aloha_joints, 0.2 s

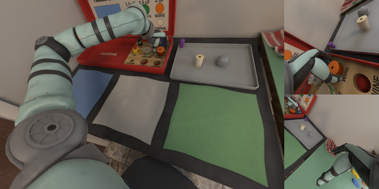R joints 146 93 -86 121 -104 92 -162, 477 -203 272, 0 0 -100, 96 29 0, 81, tips 13 -10 103, 18 89 104, 3 90 105. L joints 77 86 -54 104 94 -65 48, 616 313 42, 0 0 -100, -97 23 0, 48, tips 13 -9 105, 18 -70 106, 3 -70 106. Torso joints 104. Base. Head 38 42. Camera 226 52 386, 33 46 -83, 58 -79 -20
[1.340, 1.496, -0.938, 1.818, 1.635, -1.137, 0.833, 0.59, 0.013, -0.009, 0.105, 0.018, -0.070, 0.106, 0.003, -0.070, 0.106, 2.544, 1.615, -1.506, 2.109, -1.817, 1.611, -2.828, 1.00, 0.013, -0.010, 0.103, 0.018, 0.089, 0.104, 0.003, 0.090, 0.105, 0.104, 0.000, 0.000, 0.000, 0.662, 0.734]

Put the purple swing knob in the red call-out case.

[1.358, 1.504, -0.932, 1.818, 1.664, -1.160, 0.831, 0.48, 0.013, -0.014, 0.105, 0.018, -0.066, 0.106, 0.004, -0.065, 0.106, 2.544, 1.616, -1.506, 2.110, -1.817, 1.611, -2.829, 1.00, 0.013, -0.010, 0.103, 0.018, 0.089, 0.104, 0.003, 0.090, 0.105, 0.104, 0.000, 0.000, 0.000, 0.664, 0.731]
